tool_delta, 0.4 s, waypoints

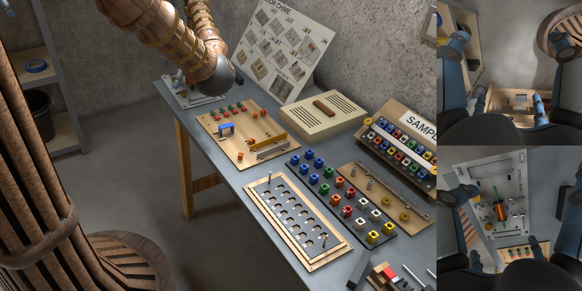R -79 710 1235, 0 100 4, 87 2 -49, 161, tips 0 -92 179, 146 0 158, 0 89 179, -143 0 160. L -838 511 1305, 0 100 0, 98 0 -21, 195, tips 0 110 179, 110 0 179, 0 -110 179, -110 0 179. Base. Camera 788, 0 66 75, 100 0 0

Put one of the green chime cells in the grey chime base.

R484566499498500520472t500512500i501500500m500482500r498500498 L500500500 B500500500
